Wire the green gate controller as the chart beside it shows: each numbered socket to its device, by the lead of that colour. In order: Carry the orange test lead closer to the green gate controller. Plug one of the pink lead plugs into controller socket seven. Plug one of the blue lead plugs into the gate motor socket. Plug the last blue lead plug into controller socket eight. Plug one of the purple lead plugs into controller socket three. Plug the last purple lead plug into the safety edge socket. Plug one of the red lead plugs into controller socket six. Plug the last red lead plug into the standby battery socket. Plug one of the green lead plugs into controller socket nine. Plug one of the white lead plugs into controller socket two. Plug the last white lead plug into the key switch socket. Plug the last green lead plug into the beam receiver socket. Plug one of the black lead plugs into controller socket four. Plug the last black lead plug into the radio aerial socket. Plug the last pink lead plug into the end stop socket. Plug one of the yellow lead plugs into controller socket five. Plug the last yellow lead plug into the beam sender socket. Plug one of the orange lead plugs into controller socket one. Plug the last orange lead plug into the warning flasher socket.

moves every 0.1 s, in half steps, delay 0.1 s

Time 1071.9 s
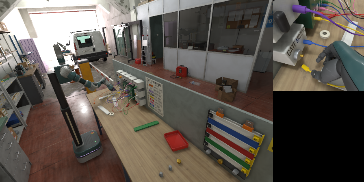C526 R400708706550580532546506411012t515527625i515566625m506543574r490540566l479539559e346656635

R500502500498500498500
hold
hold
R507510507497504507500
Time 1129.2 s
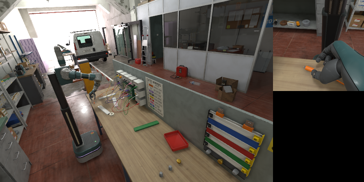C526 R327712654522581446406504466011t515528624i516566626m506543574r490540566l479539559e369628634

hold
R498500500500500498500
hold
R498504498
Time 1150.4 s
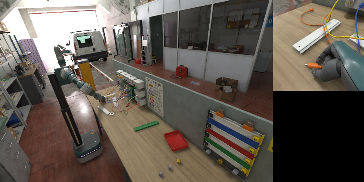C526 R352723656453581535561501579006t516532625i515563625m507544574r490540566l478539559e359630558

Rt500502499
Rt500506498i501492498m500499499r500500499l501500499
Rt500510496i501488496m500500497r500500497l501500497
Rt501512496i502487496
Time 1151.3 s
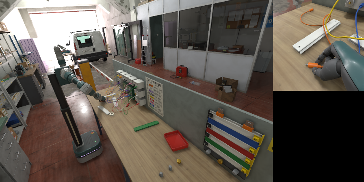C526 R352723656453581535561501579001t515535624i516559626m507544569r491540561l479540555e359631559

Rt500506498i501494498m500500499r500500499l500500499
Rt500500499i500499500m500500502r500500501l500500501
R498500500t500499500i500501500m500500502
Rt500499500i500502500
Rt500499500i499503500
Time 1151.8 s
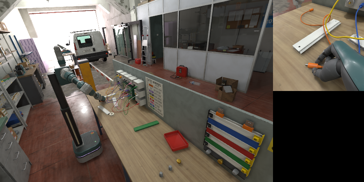C526 R352723656453581535561501579004t515533624i516560626m507544569r491540560l479540555e359630558

Rt500498500i499504500
Rt500495500i499506500m500500502r500500502l500500502
Rm500499503r500500503
Rm500499503r499501503
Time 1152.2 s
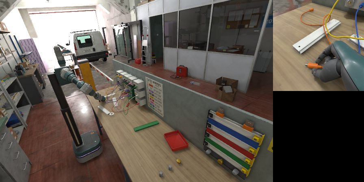C526 R352723656453581535561501579007t515531624i515562625m507544570r491540561l479540555e359630558

Rt500499500m499500502r499500502l500500502
R498500502500494498500t500501500m499500502r500500502
R499500506500482498500r500500502l500500502
R499500506500478500500i499503500m500500501
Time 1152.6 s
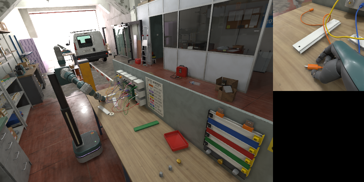C526 R352723656453581534560501580011t515528625i515564625m506544573r490540565l478540558e359630559

Rr500500501
R496502503i499502500l501499501
Rt499501500
Rt499504500i500500501
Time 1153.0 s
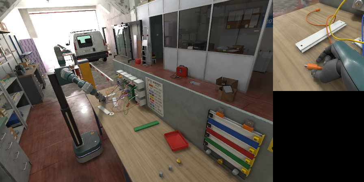C526 R352723656450581530552501585010t516529625i515565625m506544574r490540566l478539559e361629561

Rt499506500i500497501
Ri500496500
R496502501t500506500i501494500
Rt500505500i501493500
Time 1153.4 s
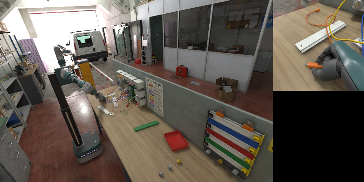C526 R352723657450581530552501585005t515533625i515563626m506544574r490540566l479539560e361629561

Rt499501499i500497499
Rt500505498i501495498r500500499l500500499
Rt500510496i501491496m500500497r500500497l500500498
Rt501513496i502489496l501500497
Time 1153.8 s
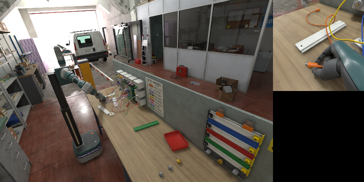C526 R352723657450581530552501585003t516534625i516561626m506544574r490540566l479539560e361629561

Rm500500497r500500497
Rm500500497r500500497l501501497
Rm500500497r500500497
Rm500500497r500500497l500500498
Rt500509498i501492498l500500499
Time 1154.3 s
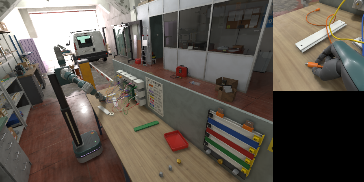C526 R352723656450581529552501585001t516535624i516560625m506544569r490540561l479540555e361629561

Rt500503499i500497499m500500501r500500501
Rt500499500i500501500l500500501
R496500501t500498500i500501500
Rt500498500i500502500
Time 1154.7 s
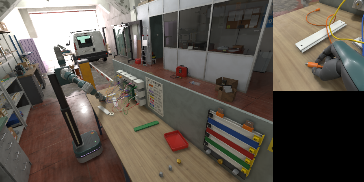C526 R352723656450581529552501585003t516534625i516561625m506544569r491540561l479539555e361629562

Rt500498500i500503500
Rt500497500
Ri500503500
R496498503500498500500t499497500
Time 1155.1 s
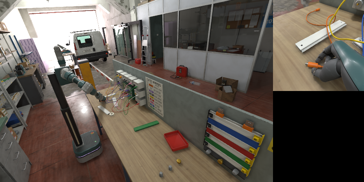C526 R352723656450581530552501585006t517532624i516563625m506544570r490540561l479539555e361629561

R496498503500488500500i499502500
R499498504500478500500i499500500
R499500504500472498500i500498500m500500501r500500501l501500501e512500520
R497500505498472500500i500499500m500500502r500500502l500500502
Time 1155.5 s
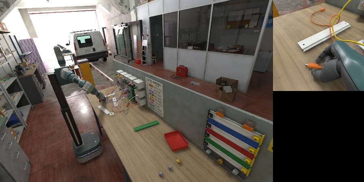C526 R352723656447581524543501590009t516530624i516565625m506544570r490540562l479539555e363629563

R496500503498482500500i500499500
Rm500500502
Ri499500500
Rt499503500i499499500m500500503r500500503l500500502
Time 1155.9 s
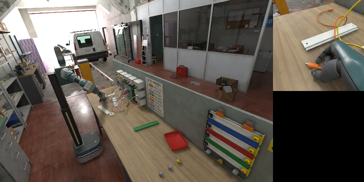C526 R352723657445581518533502594009t516530624i516564625m506544572r491540563l479539557e365628567

Rt499505500i500496500
hold
Rt500505500i501495500
R498502500t499501500i500495500
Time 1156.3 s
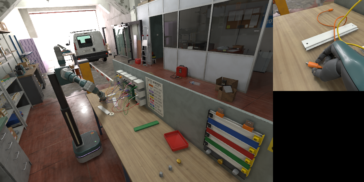C526 R352723657445581518533502594004t516533625i516561625m506544574r491540566l478539559e365628567

Rt500504499i500497499r500500499
Rt500508497i501493497m500500497r500500498l501500498
Rt501513496i502490496r500500497
Rt500512496m500500497r500500497l501500497
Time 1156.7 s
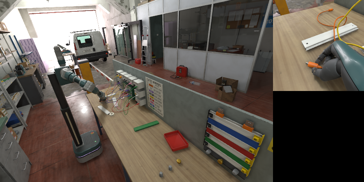C526 R352723657444581518533502594002t516534624i516559625m506544573r491540565l479539558e365629567

Rm500500497r500500497
Ri501490497m500500497r500500497l500500498
Rm500500497r499500497l500500498
hold
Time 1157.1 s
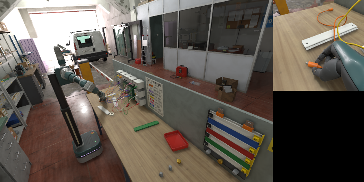C526 R352723656444581518533502594002t516535624i516559625m506544569r491540561l479539555e365629567

R498500500500502500500t500513496i502489496m500500497r500500497l500501498
R496496501500512500500t500514496i502488496m500500497l500501498
R496490499500524500500t500514495i502487495m500500497r500501498l500501498
R493482497502538500500t501510497i501491497m500500497r500501498l500501498
R491478496502548500500t501506498i500495498m500501498
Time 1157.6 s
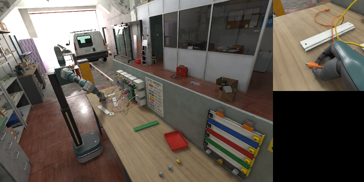C526 R352722656446581522541502591001t515535624i516559625m507544565r490540558l479540553e364628564

R491480496500554500500m500500499r500502500l500501500
R493480497500554500500m500500501
R493480497500554500500e475508472
R496476499500554500500
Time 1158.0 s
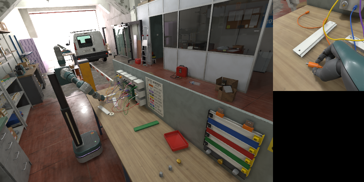C526 R351718656457581541571502571002t515535624i516560625m507545564r490542557l478542552e358628556

R498470502500552500500
R501464504500552500500
R503458506500554502500l501499501
R505452507498554502500t501507498i501492498l501500500e502514512
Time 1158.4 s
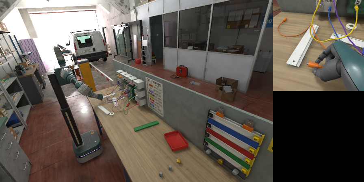C526 R352712656475581554592502539002t515535624i516560625m507545565r490542557l478542552e355630553

R511446506498552502500t501509498i501491498m500500499r499500499e507512517
R519442507500552502500t502510497i502490497e510514521
R531438505501554504500t502512496i502488496l500500499e512512522
R543434502501554506500t502513496i502487496m500500499r500501499e517504525
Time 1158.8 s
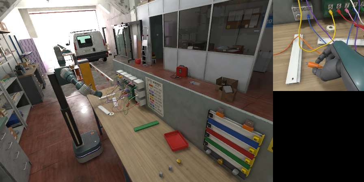C526 R355701658496580559600504501002t515535624i516560625m507545564r490542557l479542552e356633556

R557430502501552506500t502514495i502487495l500500499
R565428501501550506500
R571428499503550508500
R575432499503548508500
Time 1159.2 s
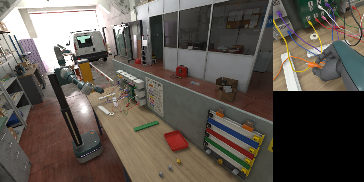C526 R367687658514580558593509464001t516535624i516559625m507545563r490543556l478542551e360633562

R585446497503544508500e522480522
R590462494503540506500t501509497i501491497e519478517
R598482491505536505500t501505499i501494499e514480510
R599498488505530505500m500500501r500500501l500500501
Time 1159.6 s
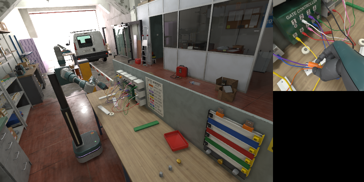C526 R386676657528579554576516437001t516535624i516560625m507545563r490543556l478542551e364630567

R599508488505526505500r500499501
R598514489505524505500t500508498i501492498
R599518495505522503500t500509497i501491497
R598518501504520501500t500510497i501490496r500501499l501500499
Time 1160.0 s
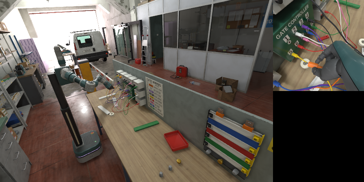C526 R407677654535579551561522424002t516535624i516560626m507545564r490542557l478542552e366629569

R588520513504518501500t501512496i502488495m500500499e515506540
R575520521502514500500t501513495i502487495e517506548
R555518523500508500500t501514495
R534512518500504500500
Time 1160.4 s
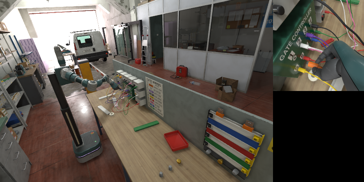C526 R427681656540578548550525417001t516535624i516559625m507545563r490543556l478542551e369630577

R514506510500502498500
Rt500509497i501491497
Rt500505499i501495499
Rm500500501l500500501
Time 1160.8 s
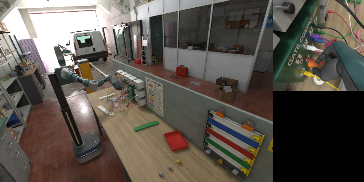C526 R432683658541578547549525416001t516535624i516559625m507545563r490543556l478542551e370632581

R494498499m500500502r500499501
R476494492i501494498
R454488484500498500500
R429484480500494500500
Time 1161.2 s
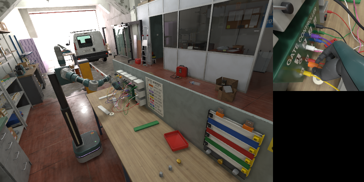C526 R431683658541578547549525416002t516535624i516560625m507544564r490542557l478542552e369632580

R411482481498488498500e485490452
R399484494495480497500t500508498i501493498e486490458
R398486508495472497500t500509497i501491497m500500499e488492468
R400488518495466497500t500510497i501490497r500501499e489494473
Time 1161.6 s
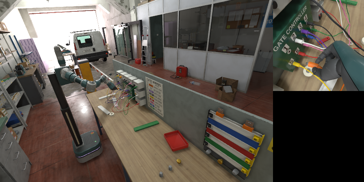C526 R414680654538578549556523420002t516535624i516560625m507545565r490542557l478542552e366630571

R400490520495464495500t501511496i502488496l500500499e490496479
R402494520495464495500t500507498i501492498m500501499e491500483
R400498522495462495500t500505498i501494498l501500500e492504487
R403508524495458493500m500500501r500499501e492506489
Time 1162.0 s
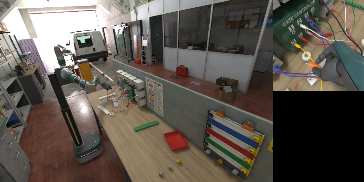C526 R393678658528579555575518436002t516535624i516560625m507545564r490543557l478542551e365630567

R405518523496454491500l501500501
R410532522496452489500
R416540519498450488500
R420546520498450488500
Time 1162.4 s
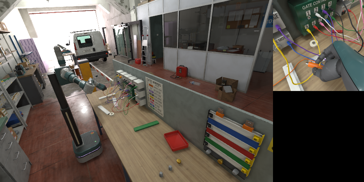C526 R373682662515580558592510462002t516534624i516559625m507545564r490542557l479541552e362633566

R424548520498450488500t501507498
R425550522498450488500t501506499e488512492
R429552521500450488500t501507498e491510496
R435560522500450488500t500506499e492514499
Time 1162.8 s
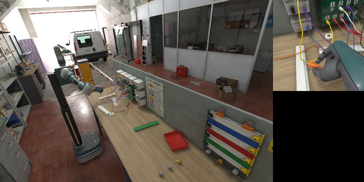C526 R357692667500580560600501498002t516534624i516560625m507545564r490542558l479541552e359637564

R443568522500452488500t500508498i501493498e492516503
R460572524502456489500t500509497i501491497m500500499r499501499e494518509
R476572523503462491500t501510497i502490497l500500499e496516511
R488560514503472493500t501512496i502488496e498514511
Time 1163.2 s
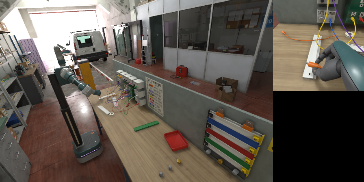C526 R345706671487581558595493532002t516535624i516560625m507545564r490542557l479541552e358640565

R492540510501482496500t501513496i502487496r500500499
R495520505t501511496i501489496
Rt501507498i501493498m500500499
R498498502500500500500t501505498i501495498m499500500
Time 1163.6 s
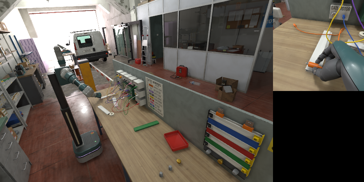C526 R343715673481581556589489545001t516535624i516559625m507545563r490543556l478541551e357643567

Rm499500501r500500501l500500501
R498500502
R495510505t500506499
R492520510502500500500
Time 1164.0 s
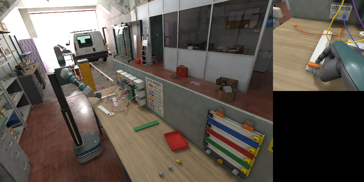C526 R343715674481581556588489545002t516534624i516560625m506545564r490543557l478541552e358643567

R494522509
R496516503
R498508500
hold
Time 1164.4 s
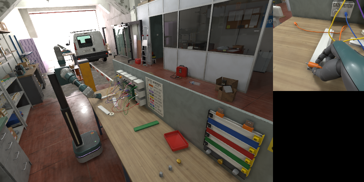C526 R342719675481580557588489545002t516534624i516560625m506545564r490543557l478541552e356646569

hold
hold
R498502500500500498500t500505498i500496499m500500502r500499501l501499501
R496504501t500504499m500499502r500499502l501499502
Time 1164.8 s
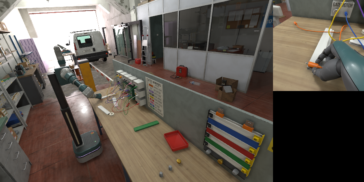C526 R342719675481580557588489545002t516534624i516559625m506545564r490543557l478541552e356646569

R496506501498500498500m500499503
hold
R498500500500500500500t500505499i501495499
Rm500501500
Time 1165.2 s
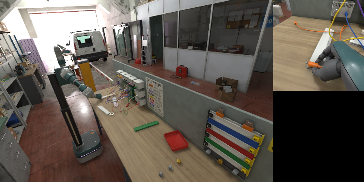C526 R342720675482581556588488545002t516534624i516560625m506543567r490542559l479540554e356647569

Rt500506498m500501499
Ri501494498r500500499
Rl500500499
hold
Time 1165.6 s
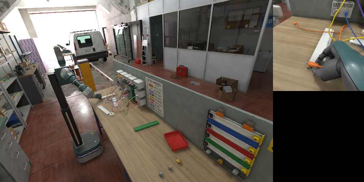C526 R342720675481580557588488545002t516535624i516560625m506544566r490542559l479540554e356646569

Rt499504499i500496499
R496502501501500496500m500500501r500500501l501500501
R496504499504500489500
R496504499504500489500i500495499
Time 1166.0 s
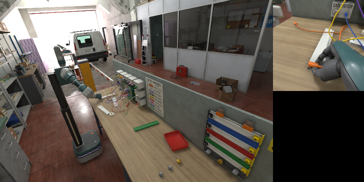C526 R342720675483580557588486545003t516534624i516560625m506544567r490542559l479540553e356647569

Rt500506499i501494499
Ri501493498
Rt499506498m500500499r500500499l500500499
Rm500500498r500500498l500501499
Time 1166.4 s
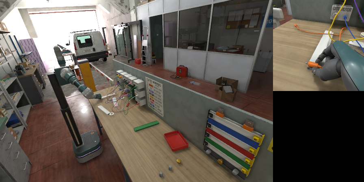C526 R342720675486580559588482545002t516535625i516560625m506544567r490542560l479540554e355648569

Rt499507498r500501498
Rt499506498l500501499
R498504500501500496500t499505499i501495499
R498506500503500491500
R498506500503500493500t499504499i500496499m500500501r500499501l501499501
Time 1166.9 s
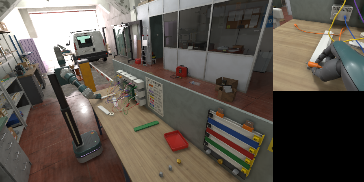C526 R342720675487580559587481545002t516534624i516560625m506544565r490543558l478542552e354648569

hold
Rm500500502r500499502l500499502
R496502501500500498500
Ri501496499m500499502l500500501
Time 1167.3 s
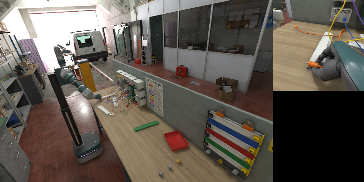C526 R342720675489579560587478545003t516534624i516560625m506544566r490542559l479540554e353649569

Rt499503499r500500501
Rl501500501
Ri500496499
Rt499504499m500500501
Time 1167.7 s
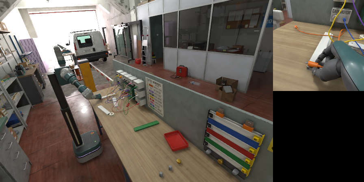C526 R342720675489579560587478545002t516534624i516560626m506543568r490541560l478540555e353649569

R496498501t499508498i501491497
R496494501t500513496i502487495m500501498r500500498l500500499
R500476498i502486495m500500497r500500497l500500498
R501454496t500509497i501492497m500500497
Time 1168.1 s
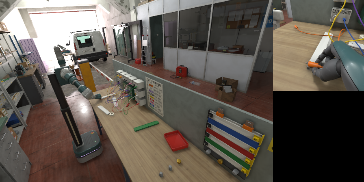C526 R342720675489579560587478545002t515534624i516559625m506544568r490541560l479540555e353649568

R501458496t501506498i501495498m500501497r500501498l500501498
R498480500m500501499
hold
Ri501494499
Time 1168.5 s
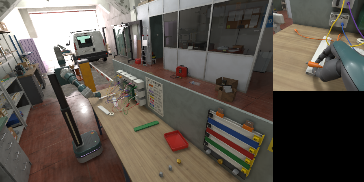C526 R343713674489579560587478545003t515534624i516560625m507545564r490542558l478541552e354646566

R498498500
R502488498501508504500
R509474492499518508500e505488495
R518456489498532513500e509484494
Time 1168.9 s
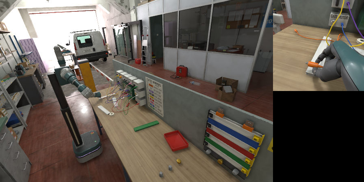C526 R343712674490579560588479543003t515534624i516560625m507545565r490542557l478541552e354646566

R527442483495542517500
R535434480495548519500i501493498r499500501
R541434478497550519500t501508498i501491497r499500500
R549436477499550516500t501509498i501490497m500500499r500500499
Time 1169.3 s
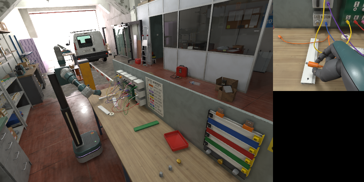C526 R349701670497580560598490517003t515534624i516560625m507545565r490542558l478541552e356643564

R559438475501550516500t501511497i501489496l500500499e514478500
R566438474503550516500t501512497i502488496m500500498r500501499e516474501
R571438475504552513500t501514496i502486495e517474503
R575442474504552513500r500501499
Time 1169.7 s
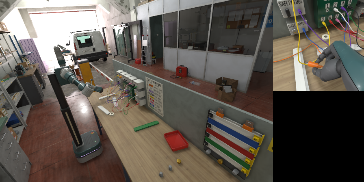C526 R362688665509580560598503481002t515535624i516559625m507545564r490542557l478541551e358639564

R577444474504550513500
R583454475504548513500t502510497i502489497
R590468478504544511500t501506498i501494498
R596486481504538509500t501505498m500500501r500500501
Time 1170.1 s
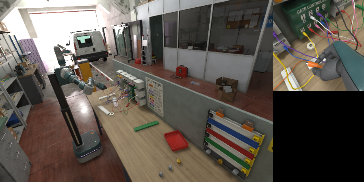C526 R379677659522579557584514448002t515535624i516559625m507545563r490543556l478541551e361635565

R598500482505534507500r500499501l501500501e511484504
R598508482505530505500m500500502
R599512484505528505500t501507498
R598516491505526503500
